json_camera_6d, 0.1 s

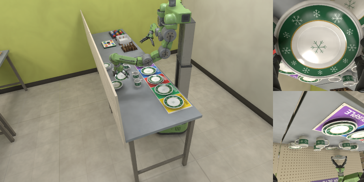R 135 -617 2331, -37 93 6, 78 34 -53, 126, tips 18 -101 127, 18 102 128, -18 102 128, -18 -102 129. L -154 -164 1807, 20 55 81, -94 -14 32, 126, tips 19 76 145, 18 -75 146, -18 -75 145, -18 76 145. Base. Camera 1919, -7 -79 -61
{"right": {"position": [0.135, -0.617, 2.331], "rotation": [0.514, 0.147, 0.845, 0.776, 0.339, -0.531], "gripper": 0.126, "thumb": [0.018, -0.101, 0.127], "index": [0.018, 0.102, 0.128], "middle": [-0.018, 0.102, 0.128], "ring": [-0.018, -0.102, 0.129]}, "left": {"position": [-0.154, -0.164, 1.807], "rotation": [-0.290, 0.821, -0.491, -0.936, -0.138, 0.323], "gripper": 0.126, "thumb": [0.019, 0.076, 0.145], "index": [0.018, -0.075, 0.146], "middle": [-0.018, -0.075, 0.145], "ring": [-0.018, 0.076, 0.145]}, "base": [0.000, 0.000, 0.000]}

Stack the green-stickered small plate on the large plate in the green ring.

{"right": {"position": [0.135, -0.617, 2.331], "rotation": [0.513, 0.147, 0.846, 0.776, 0.341, -0.530], "gripper": 0.126, "thumb": [0.018, -0.101, 0.127], "index": [0.018, 0.102, 0.129], "middle": [-0.018, 0.102, 0.129], "ring": [-0.018, -0.102, 0.129]}, "left": {"position": [-0.135, -0.175, 1.801], "rotation": [-0.199, 0.875, -0.441, -0.952, -0.065, 0.300], "gripper": 0.119, "thumb": [0.018, 0.067, 0.148], "index": [0.018, -0.061, 0.150], "middle": [-0.018, -0.060, 0.150], "ring": [-0.018, 0.060, 0.150]}, "base": [0.000, 0.000, 0.000]}
